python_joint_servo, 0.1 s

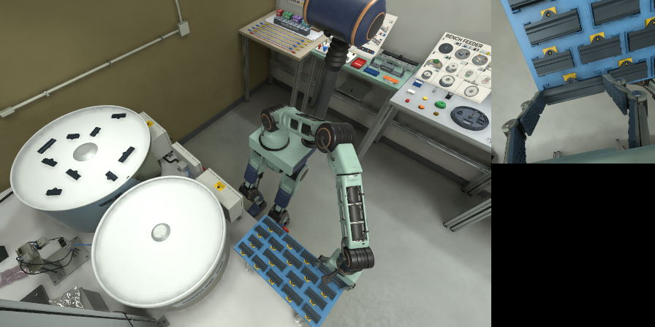R joints -73 55 -21 71 21 58 49, 323 542 11, -1 0 -100, 0 -100 0, 99. Torso joints 423. Base. Camera 657 446 1011, -40 -41 -82, -70 72 -3
arm.servo_j([-1.279, 0.953, -0.366, 1.237, 0.358, 1.019, 0.863])
arm.gripper.move(0.099)
torso.move(0.423)
base.move(0.000, 0.000, 0.000)

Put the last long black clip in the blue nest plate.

arm.servo_j([-1.281, 0.968, -0.364, 1.236, 0.353, 1.007, 0.860])
arm.gripper.move(0.094)
